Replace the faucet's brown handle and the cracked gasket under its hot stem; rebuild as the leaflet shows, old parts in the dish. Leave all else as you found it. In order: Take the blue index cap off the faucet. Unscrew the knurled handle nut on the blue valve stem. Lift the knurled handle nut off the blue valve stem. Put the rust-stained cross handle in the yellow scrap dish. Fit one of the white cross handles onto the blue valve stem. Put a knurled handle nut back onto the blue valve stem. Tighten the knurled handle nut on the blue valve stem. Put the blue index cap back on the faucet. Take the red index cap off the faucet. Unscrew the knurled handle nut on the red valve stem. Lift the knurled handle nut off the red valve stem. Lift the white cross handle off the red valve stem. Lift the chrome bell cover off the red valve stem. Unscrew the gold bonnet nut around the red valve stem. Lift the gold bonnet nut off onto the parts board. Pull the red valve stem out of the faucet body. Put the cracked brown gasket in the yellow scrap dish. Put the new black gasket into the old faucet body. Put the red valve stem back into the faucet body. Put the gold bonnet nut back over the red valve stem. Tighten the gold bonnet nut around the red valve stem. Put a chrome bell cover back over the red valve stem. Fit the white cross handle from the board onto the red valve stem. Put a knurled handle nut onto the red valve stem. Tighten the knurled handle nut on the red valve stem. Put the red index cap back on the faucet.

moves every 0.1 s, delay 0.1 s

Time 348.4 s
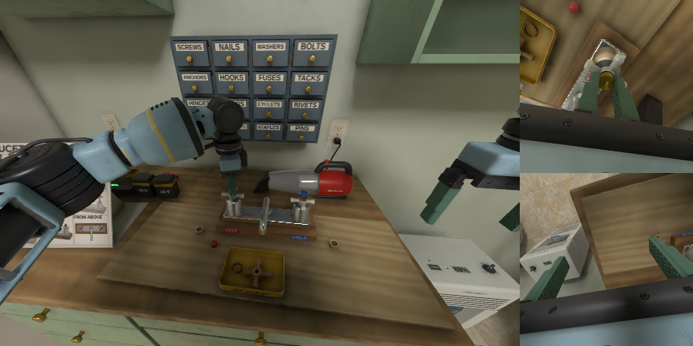C533 R588554300500600500401500513110e635527247 L483579353500600500488500599020e422539309 E507532

L500500500500556500500e500499500
L500500500500556500500
L500500500500555501500
L500499500500555501500
L500499500499556500500e500499500
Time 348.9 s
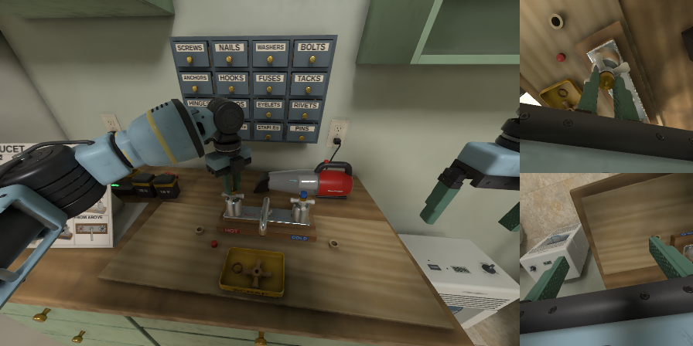C533 R588555300500600500401500513110e636527247 L483579353500600500579500561020e422540310 E507532

L500499500499548500514
L500499500500510500508
L500500500501469500500
L499501500501448500500e501498501
L499500500500444500500
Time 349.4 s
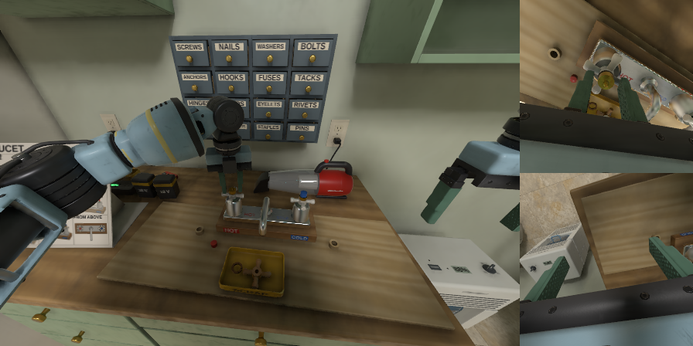C533 R588554300500600500401500513110e635526246 L483579353500600500596500527034e422540310 E507532

L500500500500444500500
L500500500500444500500e501497500
L500500500501445500500
L500500500501444500500
L500501500500445499500e500498500
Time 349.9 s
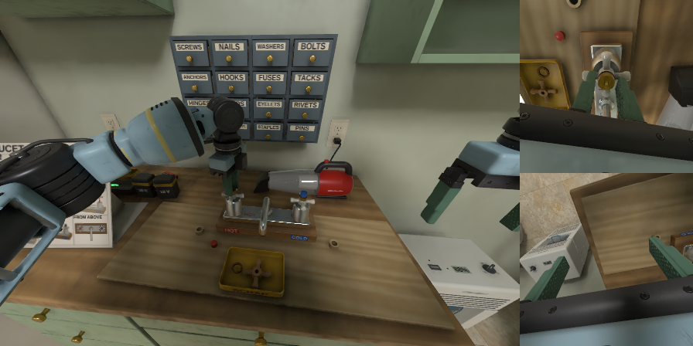C533 R588554300500600500401500513110e635526246 L482579353500600500525500597028e422539309 E507532

L500500501500445499500
L500499500501444500500
L500500499500444500500
L500500500500445500500e499497499
L500500501500444500500
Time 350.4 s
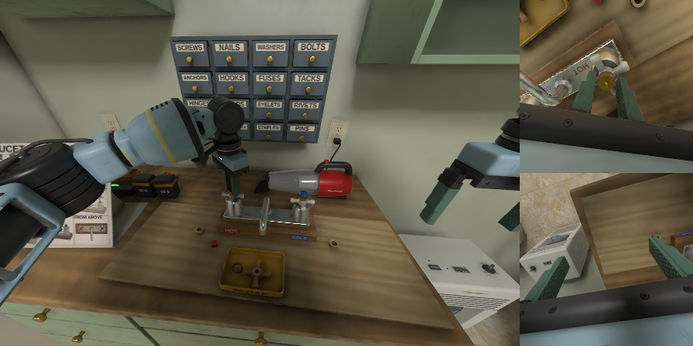C533 R588555300500600500401500513110e635527247 L483579353500600500429500571028e422539309 E507532

L500499500501444500500
L500500500501445500500e499497499
L500501500501445499500
L500500500500445499500
L500501500500445500500e499498499
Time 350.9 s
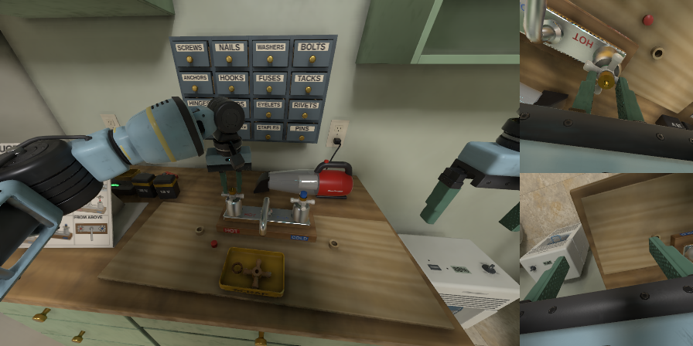C533 R588554300500600500401500513110e635527247 L483579353500600501403500475028e421537309 E507532

L500500500500444500500
L500499500501444500500
L500499500501444500500e499497499
L500500500501444500500
L500500500501448499500
